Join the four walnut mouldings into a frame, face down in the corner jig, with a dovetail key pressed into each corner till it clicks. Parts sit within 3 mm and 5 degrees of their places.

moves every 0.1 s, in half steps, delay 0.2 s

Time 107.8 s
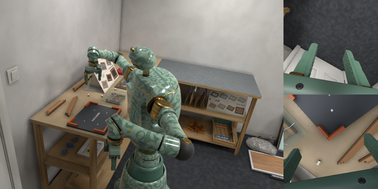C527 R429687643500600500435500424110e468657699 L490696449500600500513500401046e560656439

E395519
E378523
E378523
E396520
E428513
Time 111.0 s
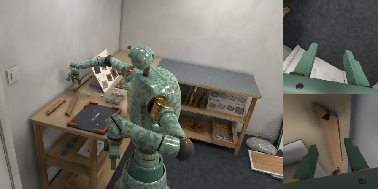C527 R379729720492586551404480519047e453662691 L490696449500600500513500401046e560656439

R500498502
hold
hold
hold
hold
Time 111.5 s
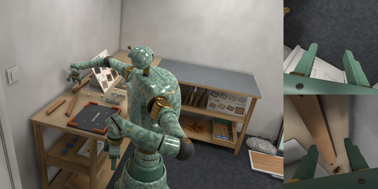C527 R379730723493585553405479521047e452662690 L490696449500600500513500401046e560656439

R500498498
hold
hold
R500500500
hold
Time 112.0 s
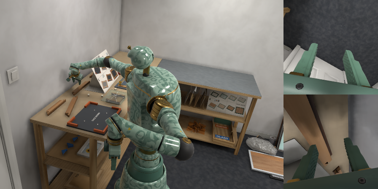C527 R379730723493585553405479521047e452662690 L490696449500600500513500401046e560656439

R504502493499502494500
R513502478498504482500
R519504467496504474500
R520506462493504473500
R517512475495504479500
R510520500497502488500
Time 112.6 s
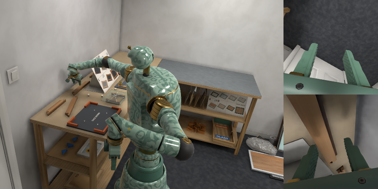C527 R381731719503586552403490524047e449662687 L490696449500600500513500401046e560656439

R508530517
R505536521
R505534519
R503526514
R502516508
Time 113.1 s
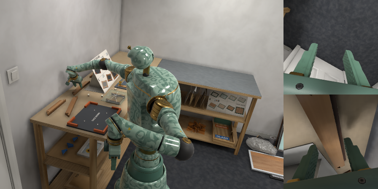C527 R384737719513586549403500526047e444666683 L490696449500600500513500401046e560656439

hold
R502500501
hold
hold
R500498500500500500460
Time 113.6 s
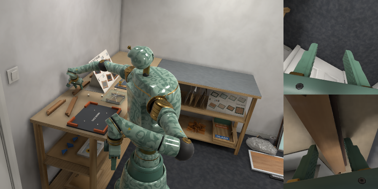C527 R385741721513586549403500526047e444668682 L490696449500600500513500401046e560656439

R500498500500500500460
R500500500500500500468
hold
R499490496
R497476486
R493456471
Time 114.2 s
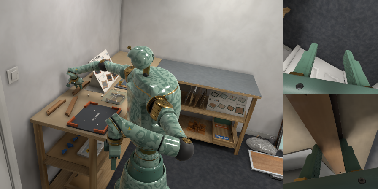C527 R385741721513586549403500526033e444668682 L490696449500600500513500401046e560656439

R490436451
R486438427
R482462401
R481484379
R484494366
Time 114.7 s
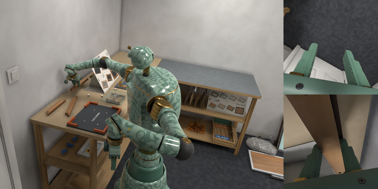C527 R382730710512586549403499526033e445662683 L490696449500600500513500401046e560656439

R489498363
R498498365
R505498369
R513500375
R523500381
